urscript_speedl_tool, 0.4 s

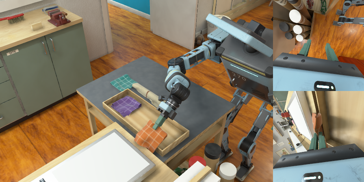R 40 941 908, -60 61 -52, 46 79 39, 5. L 572 879 833, -11 98 14, 77 -1 64, 49. Base. Camera 1890, -4 62 79, 100 6 0

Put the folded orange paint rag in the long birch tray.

speedl(in_tool([-0.001, 0.055, -0.033, -0.18, 0.01, -0.01]), a=5) # right
rq_move(243) # right
speedl(in_tool([0.000, 0.000, 0.000, 0.00, 0.00, 0.00]), a=5) # left
rq_move(141) # left
set_base([0.000, 0.000, 0.000])
